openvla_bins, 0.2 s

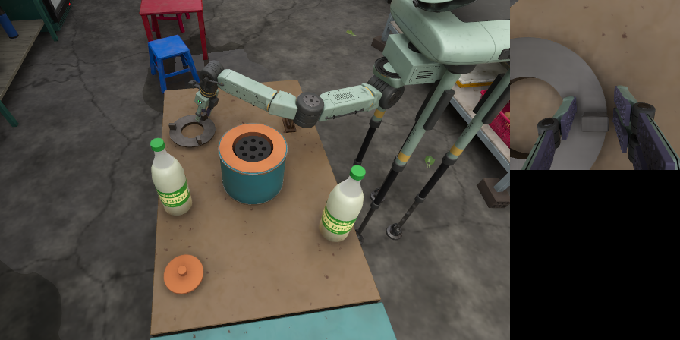R -223 -236 1316, -29 44 85, 54 -66 52, 41. Base. Camera 919, 1 -62 -78

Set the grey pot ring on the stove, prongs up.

128 128 128 128 129 129 3 128 128 128
